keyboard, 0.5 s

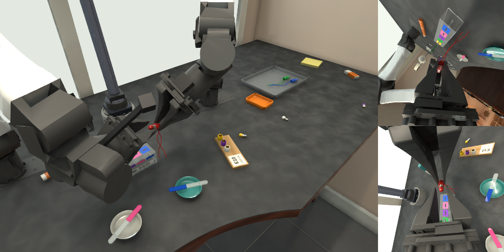R -84 308 393, 39 49 78, 69 41 -60, 23. L -65 323 423, -73 58 -35, 64 44 -63, 13. Camera 447, 0 61 79, 100 0 0

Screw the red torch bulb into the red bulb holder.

R> a1 w1 k18 q22 l36 L> x10
